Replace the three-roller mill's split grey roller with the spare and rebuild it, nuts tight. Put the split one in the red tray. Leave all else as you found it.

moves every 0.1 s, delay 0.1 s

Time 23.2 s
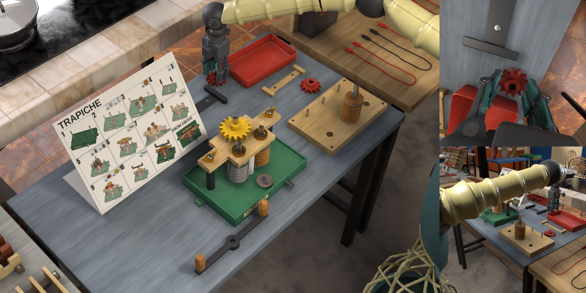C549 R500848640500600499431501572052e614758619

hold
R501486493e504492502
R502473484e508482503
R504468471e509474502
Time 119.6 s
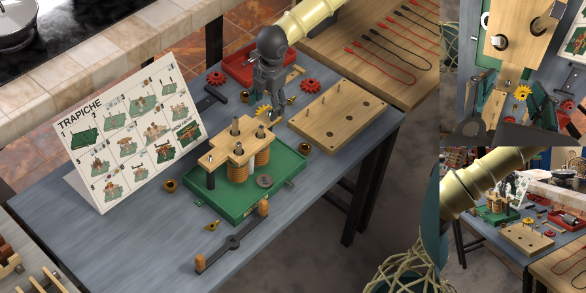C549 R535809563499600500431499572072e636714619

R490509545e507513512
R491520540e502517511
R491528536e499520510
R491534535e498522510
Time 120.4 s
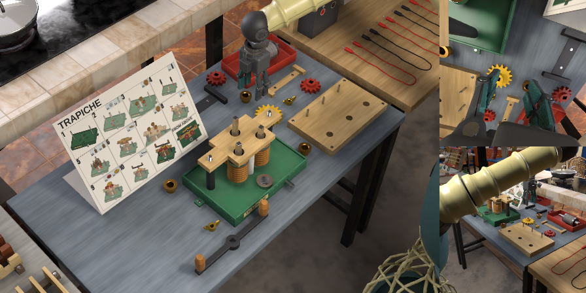C549 R528826598501600499431501572060e637730628

R492532534e497523506
R494527528e496519504
R495520520e498514503
R497510510
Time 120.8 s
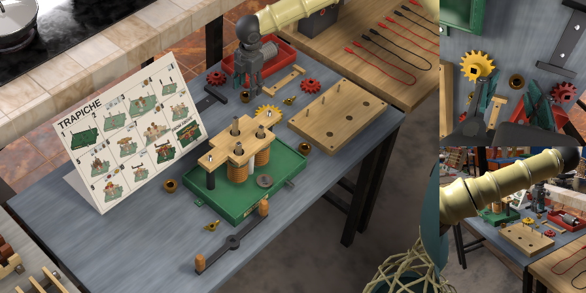C549 R525840613501600499431501572060e636740631

hold
hold
hold
R500506500501500500500
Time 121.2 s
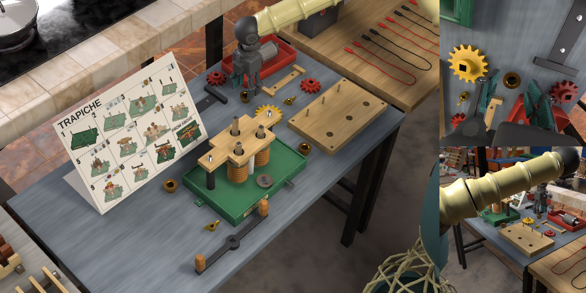C549 R524843615500600499431501572060e635742631

R500511499
R500510499
R499505499
R500502499
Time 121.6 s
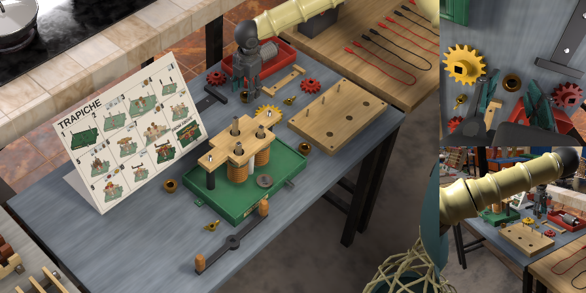C549 R524846615500600500431500572060e634743631

hold
hold
R500499500500500501460
R500500500500500501460
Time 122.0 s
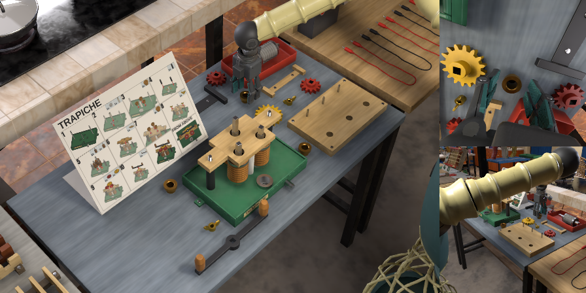C549 R524847615500600500431500572060e634744631

R500500500500501500460
R500500500500501500460
R500500499500500500490
R500500499500500500490
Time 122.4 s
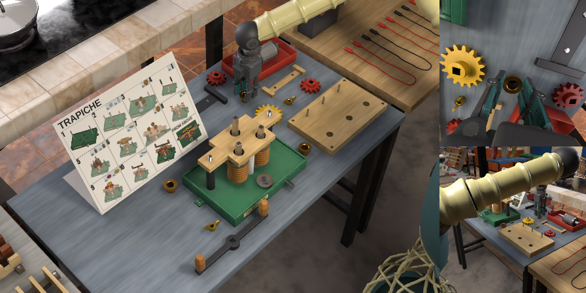C549 R524847615499600500431499573037e635744631

R500500500500500500490
hold
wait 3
R500485498e501493499
R499469495e503486498
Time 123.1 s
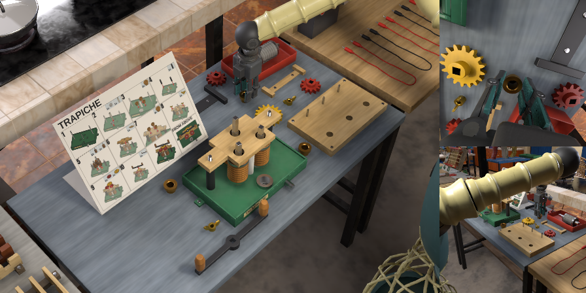C549 R524847615500600500431499572037e635744631

R497460483e500480494
R496462470e496478490
R494465462e493478487
R494467458e490480486
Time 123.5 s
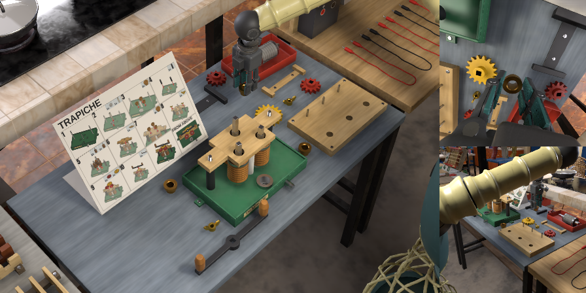C549 R523831606499600501431499573037e635735629

R494467458500500499500e489481485
R494468457e489481484
R494469457e490481483
R493468458e490481482
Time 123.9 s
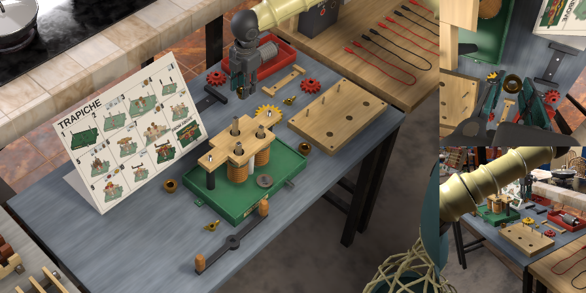C549 R520816588500600501431499572037e631726622

R494468458e489482481
R494468458e489482480
R494468458e489482479
R493468457e488482478
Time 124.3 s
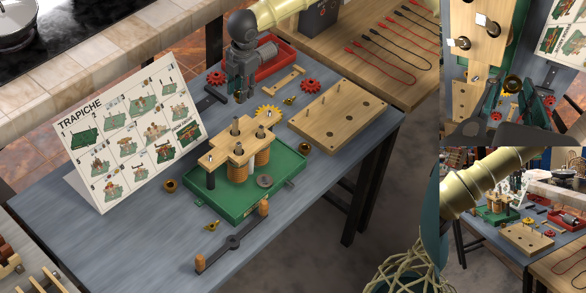C549 R517802569500600501431499573037e626718613

R494470456e487484477
R494473457e487486477
R495483462
R495492469
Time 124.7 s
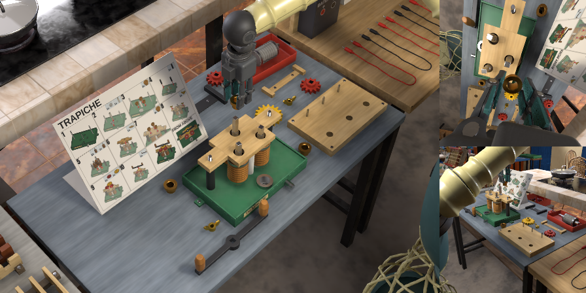C549 R514790550500600501431499572037e620711603

R497497483
R499499495
hold
hold
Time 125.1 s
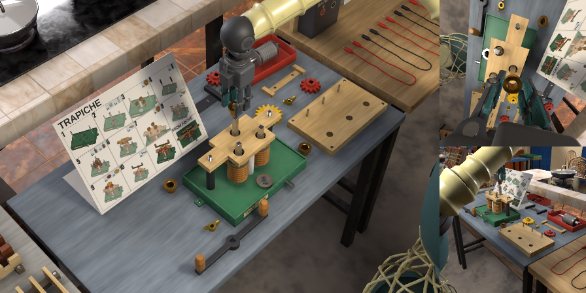C549 R512789544500600501431499573037e617708598

hold
R500499499
R500501499
R500506499500499500500
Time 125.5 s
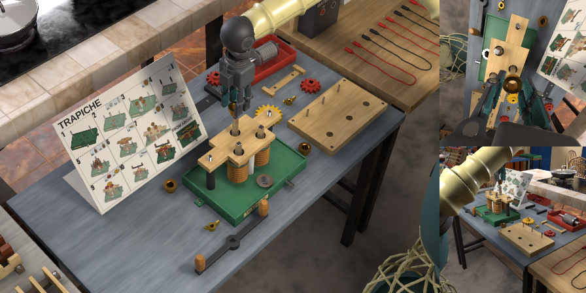C549 R512789544500600501431499572037e617709598

R500510499
R500510499
R500511500499500500500e498508504
R500514500e497510505
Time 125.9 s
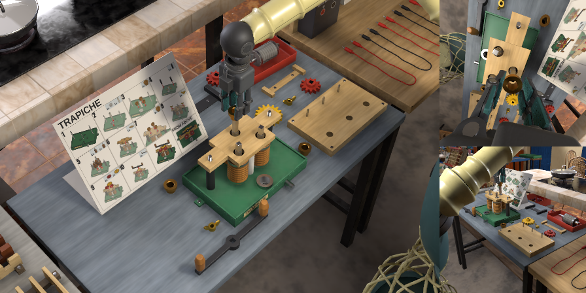C549 R512793544500600500430500572037e616710598

R500518500e496509503
R500522499e495508502
R500524499e495510502
R500524500e495510502
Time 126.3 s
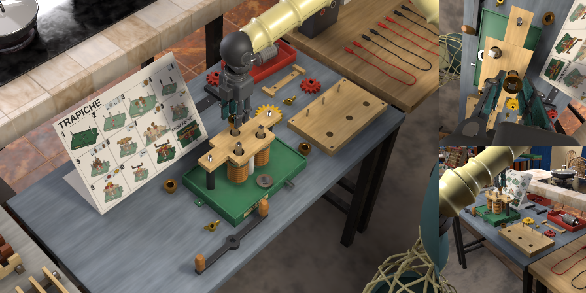C549 R512802544500600500430500572037e614714600

R501521500e496509502
R500515500e497506501
R500510499e497505500
R500509499e497504500
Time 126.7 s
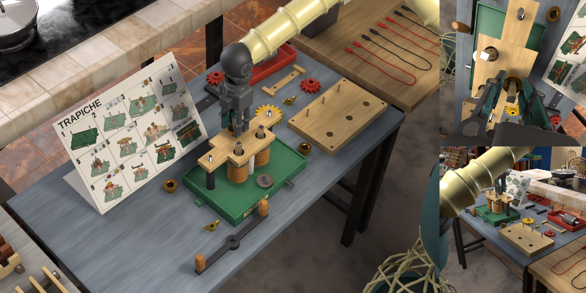C549 R512811544500600500430500572037e613718601

R500507500e498503501
R500503500
hold
hold
R500501500500500500523
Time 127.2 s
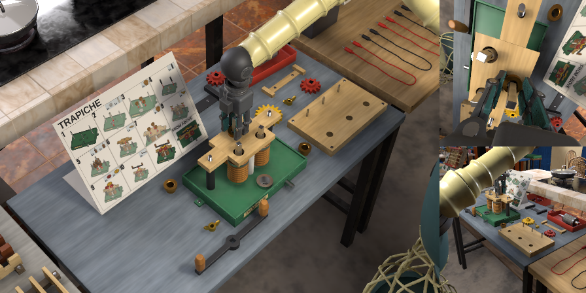C549 R512813544500600500430500572037e612719601

R500500500
hold
hold
hold
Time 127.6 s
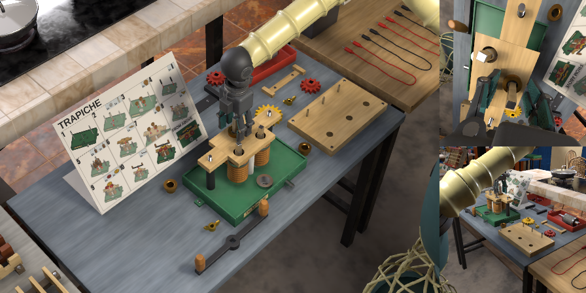C549 R512813544500600500430500572060e612719601

hold
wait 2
R493489496
R483480492
R471484486e481503478
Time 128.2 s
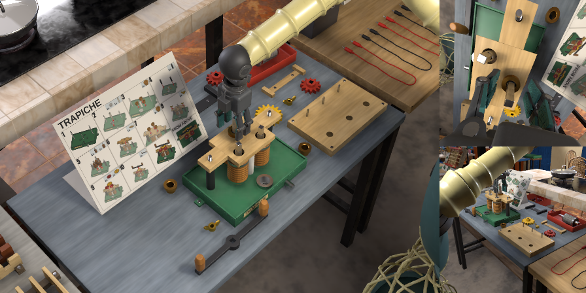C549 R510810543500600500430500572060e611719600

R461494481e472513472
R456501479e467517467
R455503479e468518464
R457507479e468522463
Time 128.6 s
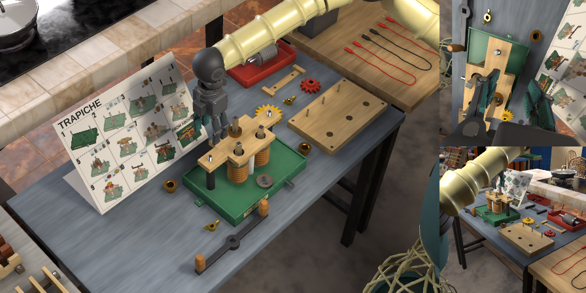C549 R493807535501600500430501572060e600723588

R457512480e469525462
R459519482e471529463
R462525483
R471534487
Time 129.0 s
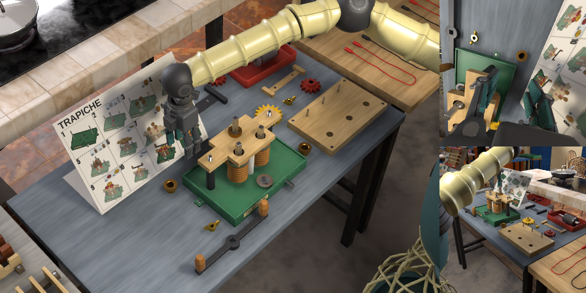C549 R475814527501600499430501572060e586734572

R481542491
R488547495e489531489
R492547497e490531493
R495540499e494524496
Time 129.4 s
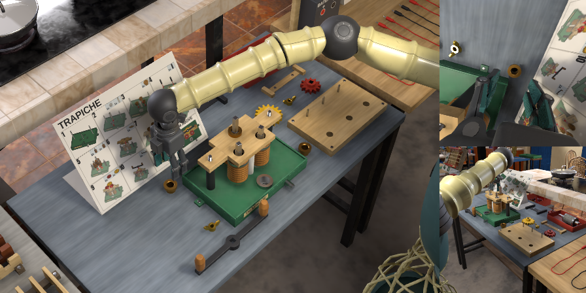C549 R466832523501600500430501572060e578748561

R498530499e496517498
R499516500
hold
hold
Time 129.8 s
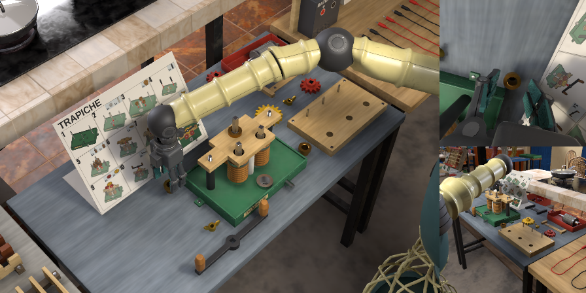C549 R465843523500600500430500572060e576757560

hold
R501506501
R501511501500501500500
R501510501
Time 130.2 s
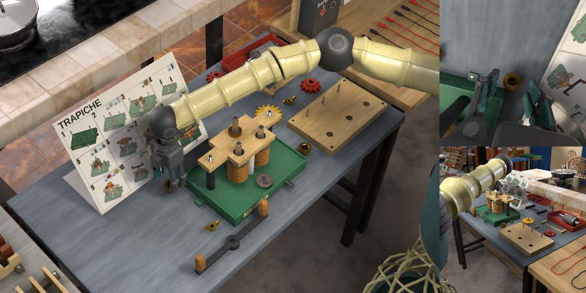C549 R466845523500600500431500572060e576757560

R500506500
hold
hold
R500500500500500500460
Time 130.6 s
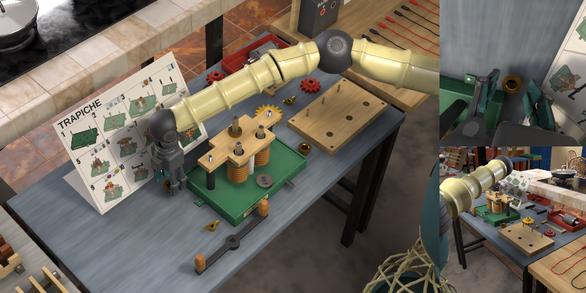C549 R466847523500600500431500572060e576759560

R500500500500500500460
R501500500500500500460
R501500500500500500460
R500501500500500500490
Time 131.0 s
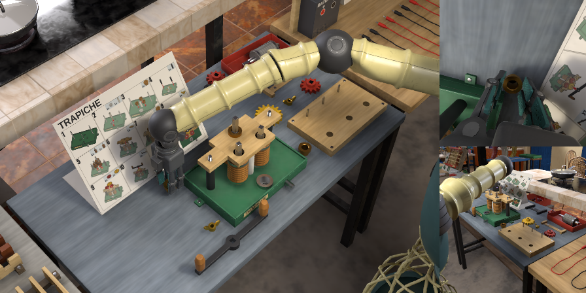C549 R466847523500600500431500572036e576759560

R500501500500500500490
R500501500500500500490
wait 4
R500486500
R502471500
R507458501e507474509
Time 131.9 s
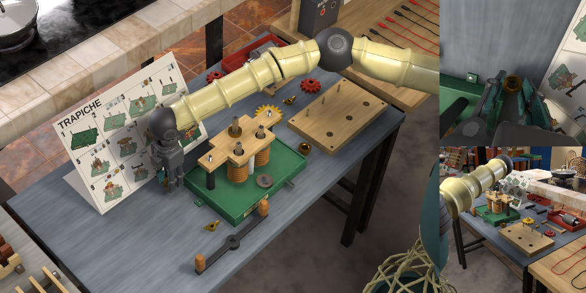C549 R466843523500600500431500572037e576757560

R512453500e510469512
R515451501e512465513
R517451501e514466514
R521453501e516467516
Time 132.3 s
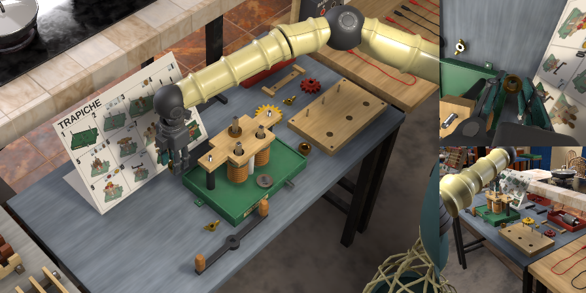C549 R471823523499600500431499572037e581743565

R525455502500500499500e518466517
R532461502e522465521
R538466502e525467525
R543473503
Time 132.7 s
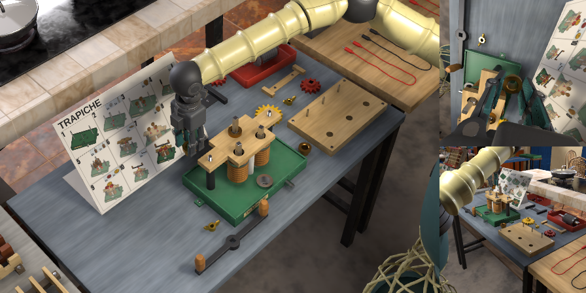C549 R483805524499600500431499572037e589728573

R546479504
R548484503e530474527
R548488503e530479526
R541493503e525484521
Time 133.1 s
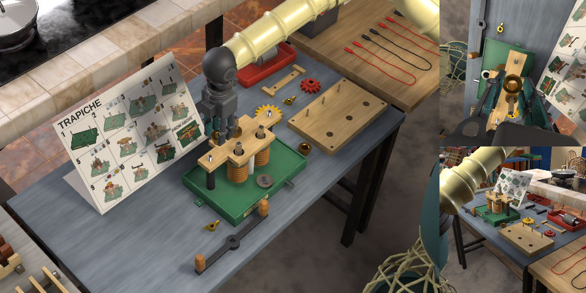C549 R503796525499600500431499572037e603714585

R532496502e519489515
R517499500e510494508
R505500499e502500503
Re499501500
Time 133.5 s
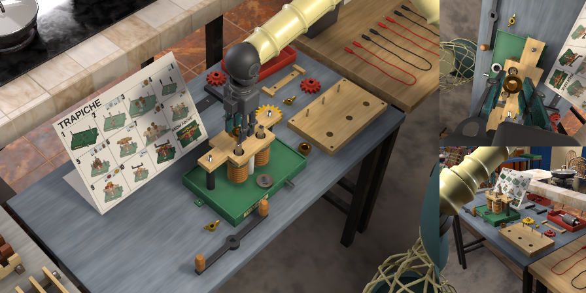C549 R515795526500600500431500572037e611709592

R500500500
hold
hold
R500504499
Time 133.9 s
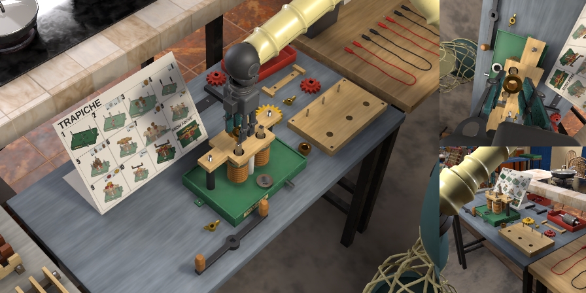C549 R515795526500600500431500572037e611709592

R500508499500499501500
R500510499
R500510500
R500512500
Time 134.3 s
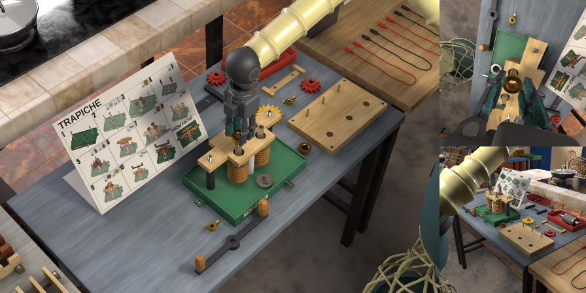C549 R515799526499600500430500572037e611710592

R500514500
R500518500e494509501
R500521500e493512502
R500518499e495509501
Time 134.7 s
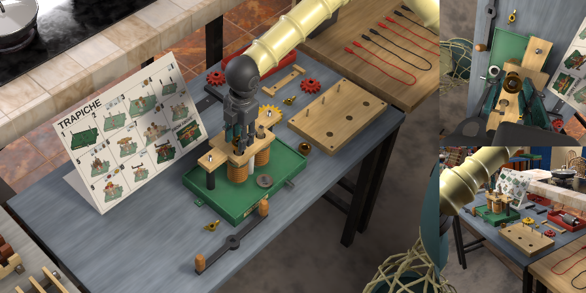C549 R515806526500600500430500572037e609712592

R500513499e497505500
R501510500e497504500
R500508500e498504501
R500505500
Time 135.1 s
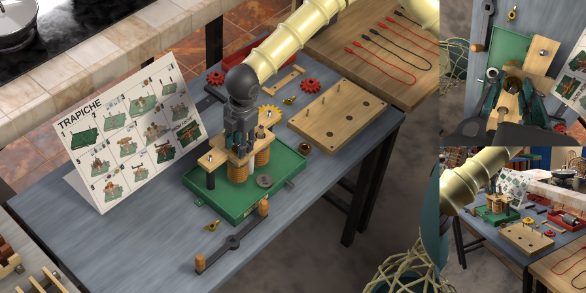C549 R515812526499600500430500572037e607716593

hold
hold
R500500500500500500523
hold
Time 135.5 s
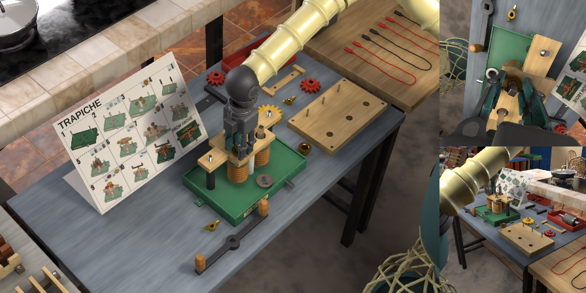C549 R515813526499600500430499572037e607716593

R500499500
hold
hold
hold
R503486500
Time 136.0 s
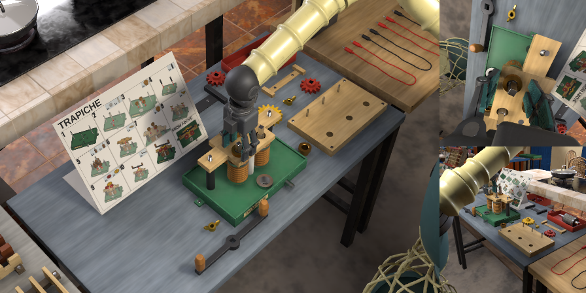C549 R515813526499600500430499572060e607716593

R509474500
R524472501e519482509
R537479502e526483516
R544491507e529485520
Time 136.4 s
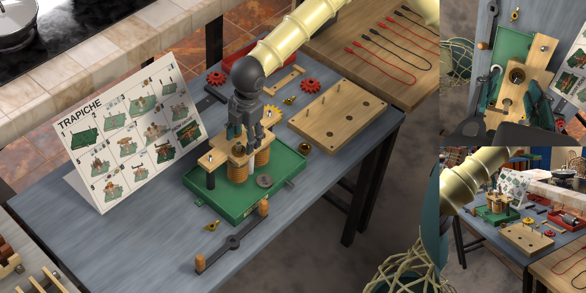C549 R520804526499600500430499572060e612710594

R547501511e530488522
R546509515500500499500e529493523
R543515519e528498524
R539521522e525503524
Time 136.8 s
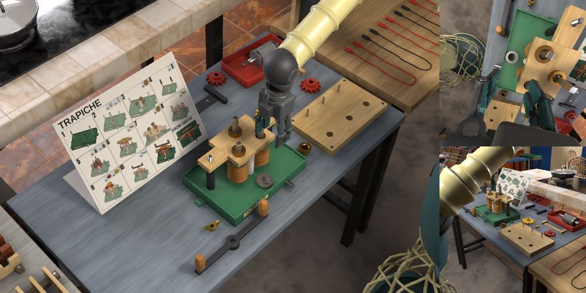C549 R539803530499600500431499572060e626705604

R534526524e522507523
R529531524e518511522
R525535525e514514520
R521537525e512516519
